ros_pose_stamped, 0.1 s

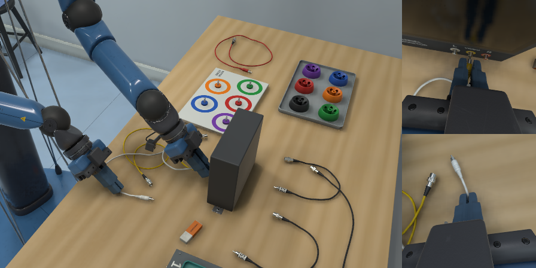R 485 13 20, 68 17 -71, 23 -97 0, 2. L 629 196 41, 63 20 -75, 29 -96 0, 9. Base. Camera 1046 -364 846, -44 57 -70, 76 64 4
right_pose: {position: {x: 0.4851, y: 0.0126, z: 0.0203}, orientation: {x: -0.918, y: -0.108, z: -0.378, w: 0.047}}
right_gripper: {position: 0.0024}
left_pose: {position: {x: 0.6288, y: 0.1958, z: 0.0411}, orientation: {x: -0.925, y: -0.137, z: -0.350, w: 0.054}}
left_gripper: {position: 0.0094}
base: {forward: 0.0000, left: 0.0000, turn_left: 0.000}

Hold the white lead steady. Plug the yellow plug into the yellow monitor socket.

right_pose: {position: {x: 0.4855, y: 0.0127, z: 0.0201}, orientation: {x: -0.918, y: -0.108, z: -0.378, w: 0.047}}
right_gripper: {position: 0.0005}
left_pose: {position: {x: 0.6357, y: 0.1978, z: 0.0408}, orientation: {x: -0.925, y: -0.137, z: -0.350, w: 0.053}}
left_gripper: {position: 0.0051}
base: {forward: 0.0001, left: 0.0000, turn_left: 0.000}
